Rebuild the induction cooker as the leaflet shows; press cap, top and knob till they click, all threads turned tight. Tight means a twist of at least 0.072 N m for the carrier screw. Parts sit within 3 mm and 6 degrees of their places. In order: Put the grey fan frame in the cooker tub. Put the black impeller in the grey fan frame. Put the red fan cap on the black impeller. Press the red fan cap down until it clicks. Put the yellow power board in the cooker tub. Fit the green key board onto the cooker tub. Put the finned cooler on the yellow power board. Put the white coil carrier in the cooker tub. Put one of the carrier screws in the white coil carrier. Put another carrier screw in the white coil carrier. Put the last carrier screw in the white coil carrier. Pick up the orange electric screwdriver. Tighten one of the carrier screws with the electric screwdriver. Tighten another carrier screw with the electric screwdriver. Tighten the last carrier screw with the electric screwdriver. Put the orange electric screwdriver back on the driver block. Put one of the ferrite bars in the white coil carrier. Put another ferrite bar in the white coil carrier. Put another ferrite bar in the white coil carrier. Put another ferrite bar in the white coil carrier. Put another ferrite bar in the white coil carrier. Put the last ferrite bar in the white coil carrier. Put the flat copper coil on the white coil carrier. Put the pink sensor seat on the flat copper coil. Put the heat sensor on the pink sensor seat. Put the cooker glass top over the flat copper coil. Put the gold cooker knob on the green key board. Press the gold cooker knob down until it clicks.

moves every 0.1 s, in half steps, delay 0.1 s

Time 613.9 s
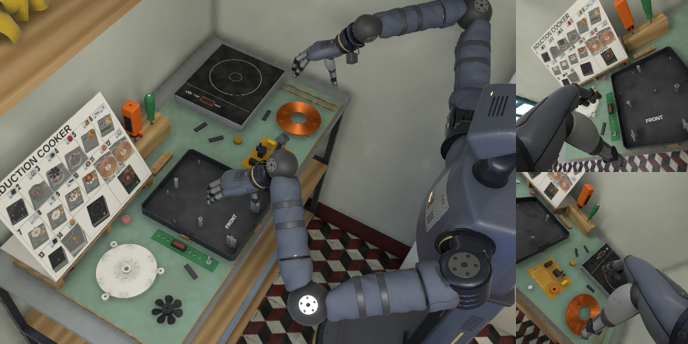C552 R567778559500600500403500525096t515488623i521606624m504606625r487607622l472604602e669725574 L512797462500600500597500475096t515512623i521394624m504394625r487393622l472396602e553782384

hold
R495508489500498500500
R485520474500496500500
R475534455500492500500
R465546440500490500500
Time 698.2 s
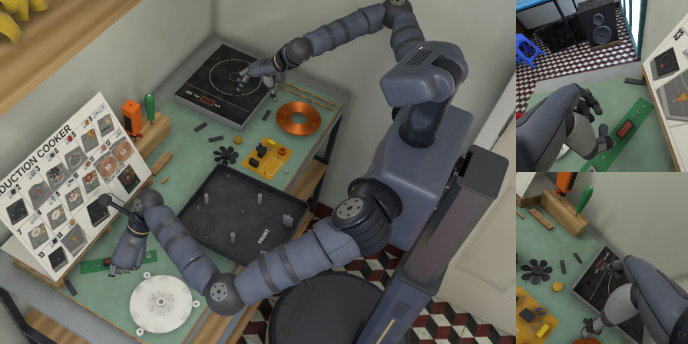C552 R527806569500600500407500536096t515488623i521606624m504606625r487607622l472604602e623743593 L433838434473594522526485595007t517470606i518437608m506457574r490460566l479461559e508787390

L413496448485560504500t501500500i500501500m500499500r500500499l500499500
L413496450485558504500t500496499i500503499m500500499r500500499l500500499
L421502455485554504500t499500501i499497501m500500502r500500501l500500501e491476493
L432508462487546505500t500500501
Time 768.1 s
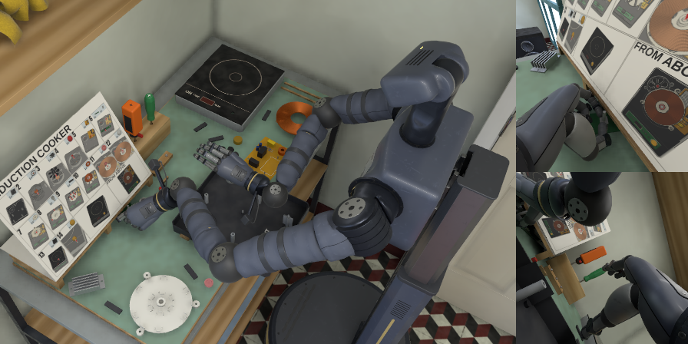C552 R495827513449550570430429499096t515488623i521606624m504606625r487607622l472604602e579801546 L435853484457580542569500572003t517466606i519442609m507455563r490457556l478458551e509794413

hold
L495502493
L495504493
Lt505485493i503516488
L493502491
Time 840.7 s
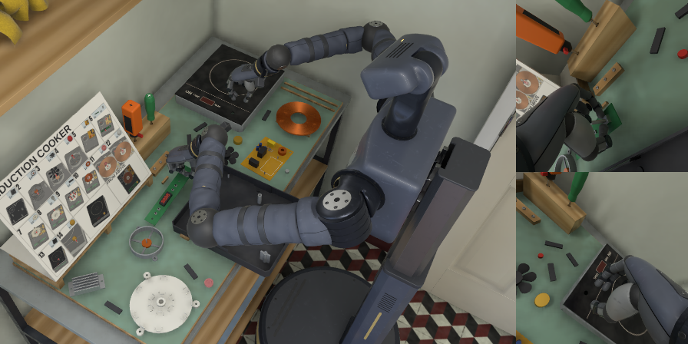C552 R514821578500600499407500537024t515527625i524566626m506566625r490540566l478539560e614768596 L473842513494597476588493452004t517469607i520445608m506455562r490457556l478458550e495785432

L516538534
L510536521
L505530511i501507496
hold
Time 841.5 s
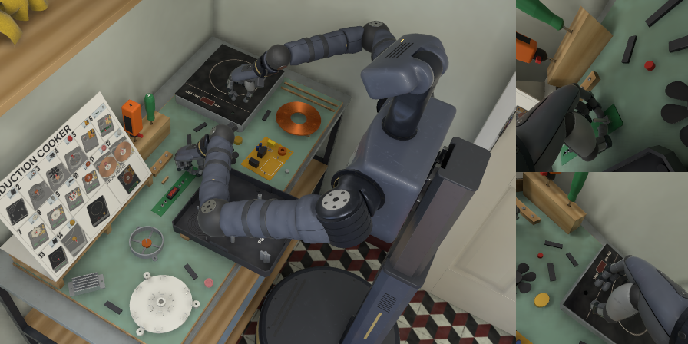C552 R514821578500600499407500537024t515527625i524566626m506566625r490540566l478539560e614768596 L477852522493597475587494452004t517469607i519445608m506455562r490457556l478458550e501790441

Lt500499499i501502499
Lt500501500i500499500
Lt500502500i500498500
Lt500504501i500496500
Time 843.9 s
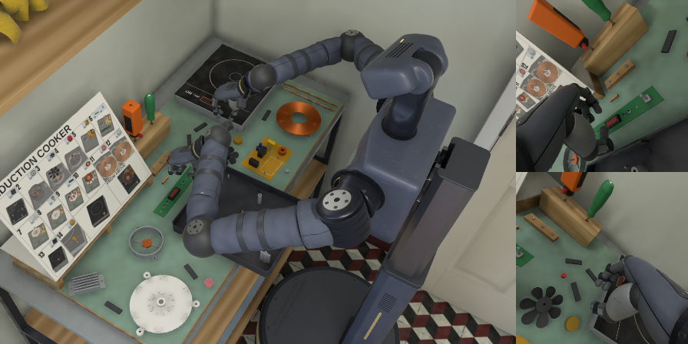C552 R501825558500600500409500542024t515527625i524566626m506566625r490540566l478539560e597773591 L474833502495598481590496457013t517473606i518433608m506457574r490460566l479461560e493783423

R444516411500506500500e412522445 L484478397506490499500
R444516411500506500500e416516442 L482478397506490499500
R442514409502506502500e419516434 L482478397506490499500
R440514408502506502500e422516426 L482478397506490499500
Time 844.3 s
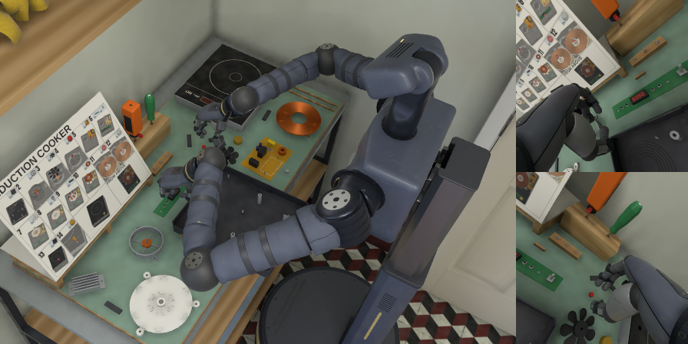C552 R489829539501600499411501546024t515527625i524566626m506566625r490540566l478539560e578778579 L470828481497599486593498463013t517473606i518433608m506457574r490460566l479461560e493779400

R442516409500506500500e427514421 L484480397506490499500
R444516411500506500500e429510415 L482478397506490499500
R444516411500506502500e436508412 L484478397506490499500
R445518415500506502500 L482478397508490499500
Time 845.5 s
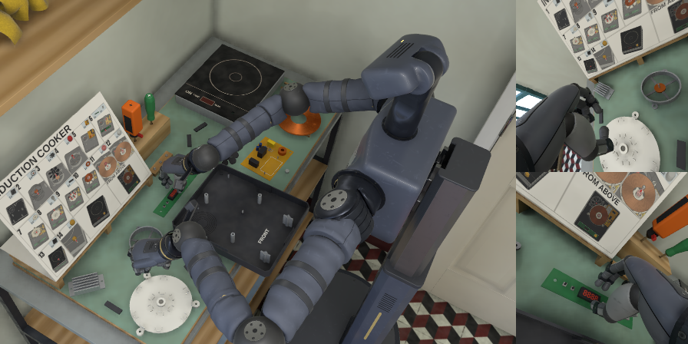C552 R467845504500600499415500553024t515527625i524566626m506566625r490540566l478539560e552783540 L461819422500600500598500483013t517473606i518433608m506457574r490460566l479461560e522751349

hold
hold
hold
hold
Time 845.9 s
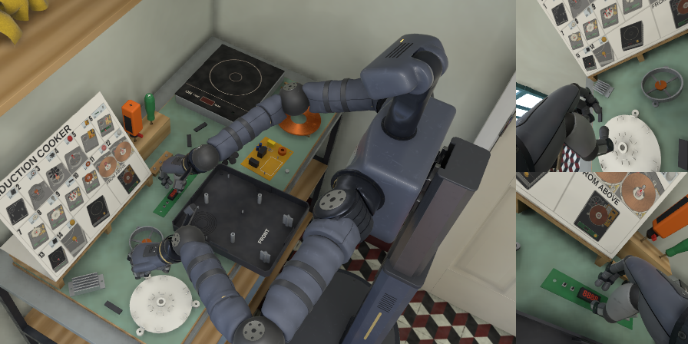C552 R467845504500600499415500553024t515527625i524566626m506566625r490540566l478539560e552783540 L461821422500600500598500483013t517473606i518433608m506457574r490460566l479461560e523751349

hold
R502506496502494500500
R507512495502490500500 L500500500
R507520495500492500500
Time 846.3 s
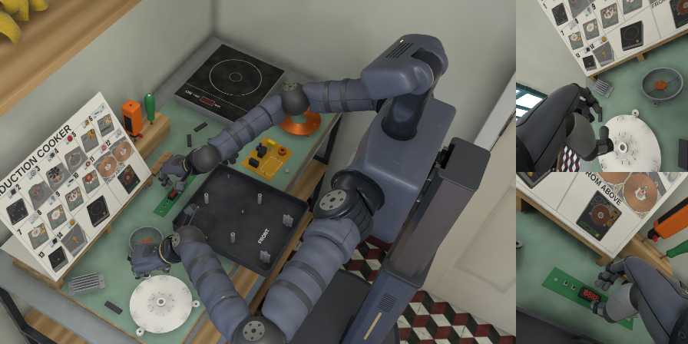C552 R467846503500600500414500551024t515527625i524566626m506566625r490540566l478539560e552783540 L461821422500600500598500483013t517473606i518433608m506457574r490460566l479461560e523751349

R502520498500496500500
R500514500
R500506500
hold
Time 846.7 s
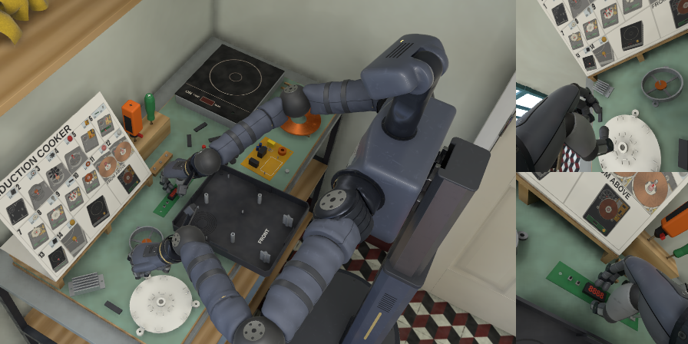C552 R468849503500600500412500548024t515527625i524566626m506566625r490540566l478539560e552785540 L461821421500600500598500483013t517473606i518433608m506457574r490460566l479461560e523751349

Rt500506500i500495500m500497500
Rt500507500m500496500
Rt500506500i500494500m500496501
Rt500501499i500499499m500496500
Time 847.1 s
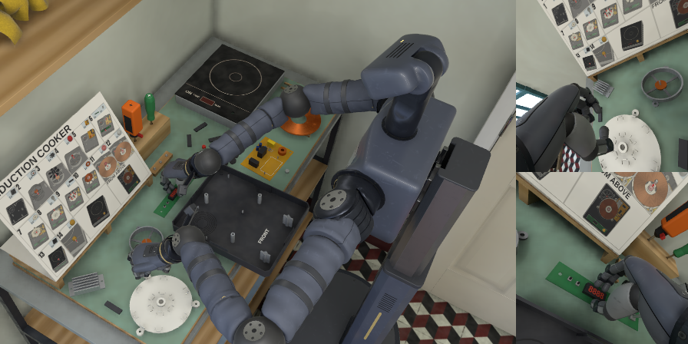C552 R468849503500600500412500548019t515530625i524565626m506563625r490540566l478539560e553785540 L461821421500600500598500483013t517473606i518433608m506457574r490460566l479461560e523751349

Rm500495500
Rm500494500
Rt501508498i499495499m500498499
Rt501513497i499493499m500498498r500500498l501500498
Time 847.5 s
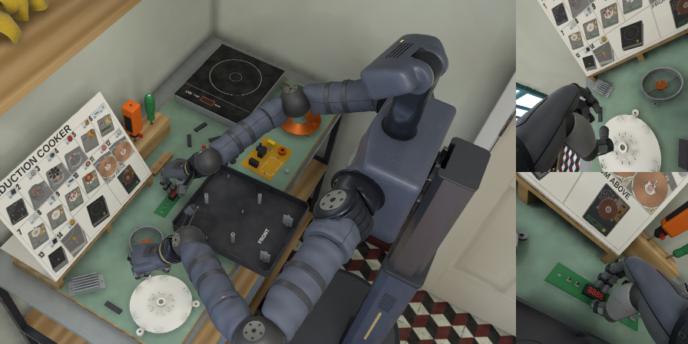C552 R468849503500600501412500548017t515528625i524563625m506559626r490540566l478539560e553785540 L461821421500600500598500483013t517473606i518433608m506457574r490460566l479461560e523751349

Rt501514497m500498498r500500497
Rm500495498r500500497l501500497
Ri499495498m500494497r500500497
Rt501512497i499494498m499493497r500500497l500500498
Rt501514496i499493498l500501498
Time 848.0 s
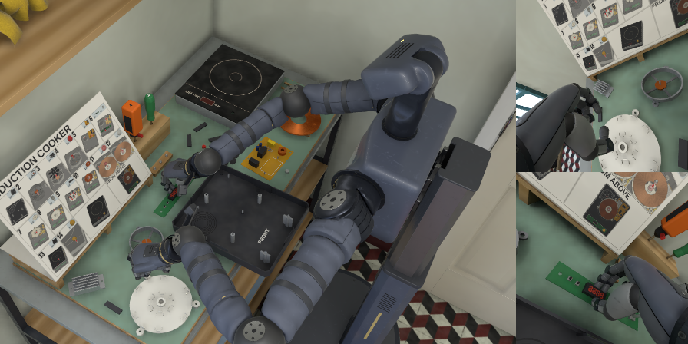C552 R468849503500600500412500548013t515532624i523561625m507561625r490540562l479539556e553785540 L461821421500600500598500483013t517473606i518433608m506457574r490460566l479461560e523751349

R500498500
R500478500t502516495i499493498m500492497r500501498l500501498
R500452502
R503430508t502518494i499491497m500491496r500501498l500501498e495466530
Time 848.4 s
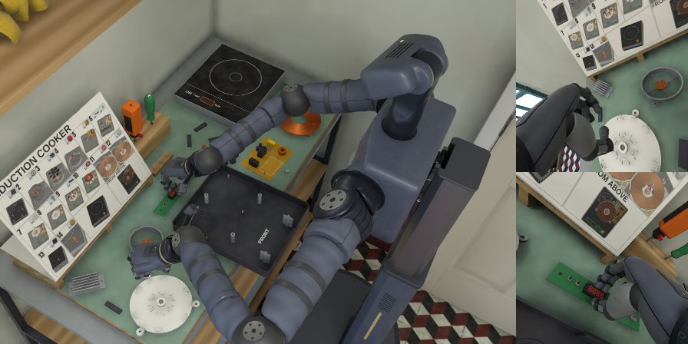C552 R468846503500600500412500548013t515532624i523560625m506561625r490540560l478540554e552785541 L460821421500600500598500483013t517473606i518433608m506457574r490460566l479461560e523751349

R512424520
R526442549t501520493i499490496m499490495r500501498l500501498
R541468577
R549488594e552492591
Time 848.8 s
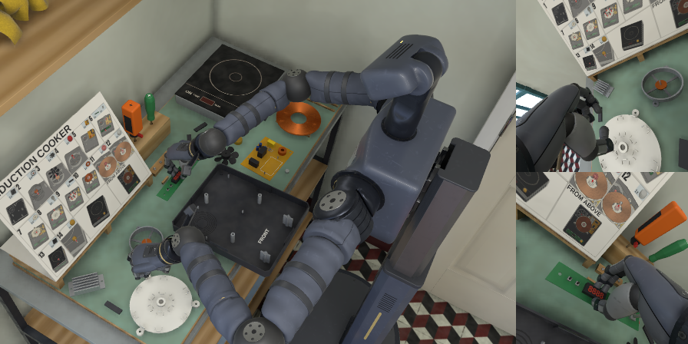C552 R472833510500600501412499548012t515532624i524560625m506560625r490542557l478541552e553779550 L460821421500600500598500483013t517473606i518433608m506457574r490460566l479461560e523751349

R553496597t502520493i498491497m500490496r499501499e558492587
R553498597e563494580
R551498595e568494574
R551500595e569490568
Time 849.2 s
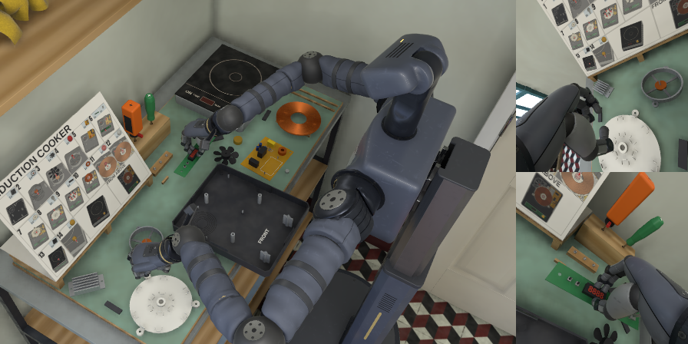C552 R481832528500600500412499548012t515532624i523560625m507560625r490542556l478542551e565777568 L461821422500600500598500483013t517473606i518433608m506457574r490460566l479461560e523751349

R551500597e573488565
R551498597e576486559
R551498597498502500500e577488551
R551498595e577482547
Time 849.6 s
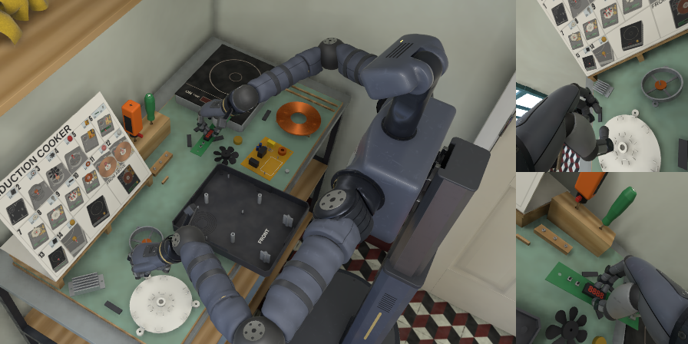C552 R492832549500600501412500548012t515532624i523560625m507560625r489542556l478542551e581775582 L461821422500600500598500483013t517473606i518433608m506457574r490460566l479461560e523751349

R551498595
R551496597
R551498597
R553498595
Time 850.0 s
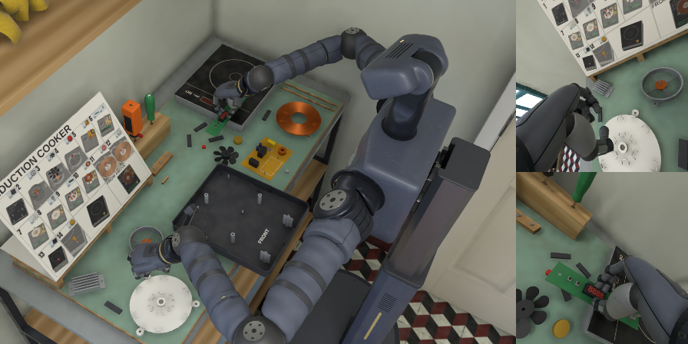C552 R504831572500600500413500549012t515532624i523560625m507560625r489542556l478542551e597772591 L461821421500600500598500483013t517473606i518433608m506457574r490460566l479461560e523751349

R551498595e570476520
R548502590500502500500e561476515
R541508579
R528520552
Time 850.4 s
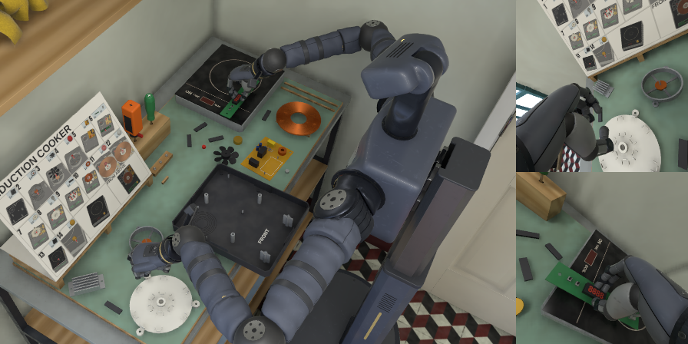C552 R515831591500600500413500550012t515532624i523560625m507560625r489542556l478542551e612767596 L461821422500600500598500483013t517473606i518433608m506457574r490460566l479461560e523751349

R513528524
R503522506
hold
hold
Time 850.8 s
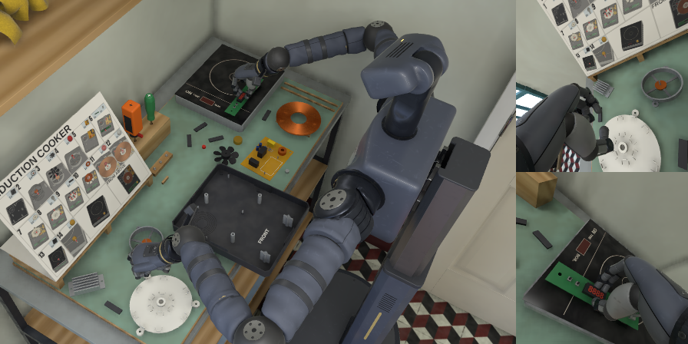C552 R517836597500600500413500550012t515532624i523560625m507560625r489542556l478542551e616767596 L461821422500600500598500483013t517473606i518433608m506457574r490460566l479461560e523751349

hold
R500508498500500498500
R500516500498500496500
R500518500498502496500
R500516500
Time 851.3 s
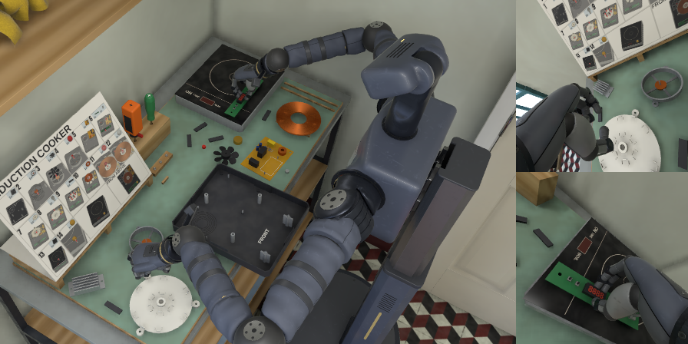C552 R517837597501600499413501550012t515532624i523560625m507560625r489542556l478542551e615768596 L461821421500600500598500483013t517473606i518433608m506457574r490460566l479461560e523751349

hold
hold
R502502500
hold
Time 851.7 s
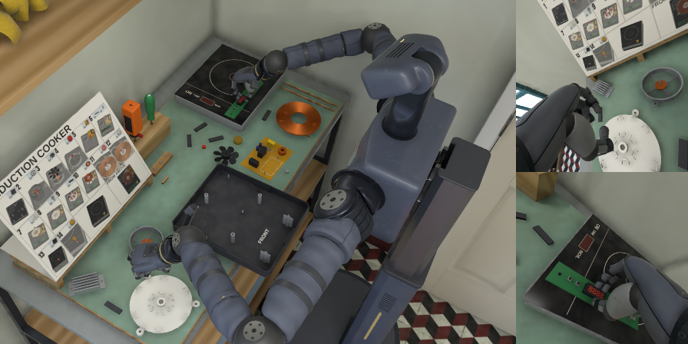C552 R517839596502600499414502550012t515532624i523560625m507560625r489542556l478542551e615769596 L461821421500600500598500483013t517473606i518433608m506457574r490460566l479461560e523751349

hold
Lt501502504i499496505m500500504
Lt501512514i500484515m499495523
Lt501526517i502471516m498473543
R500502500 Lt500533511i505470509m498448543
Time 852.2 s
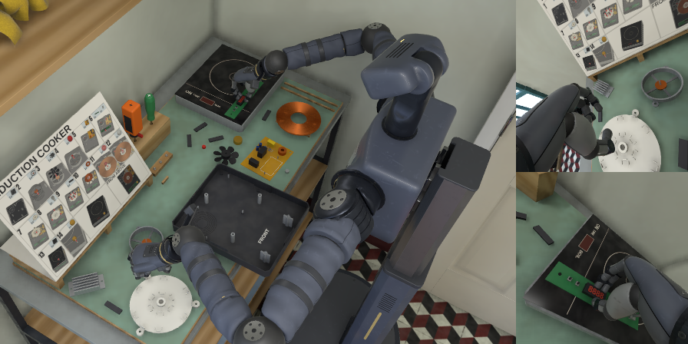C552 R517839596502600499414502550012t515532624i523560625m507560625r489542556l478542551e615769596 L461821421500600500598500483020t518477613i517427616m507457582r490460566l479461560e523751349

Rt503520494r500501499 Lt500526503i506480501m499450525
Lt497513499m503464506
Lt497505499i502497499m502483500
hold
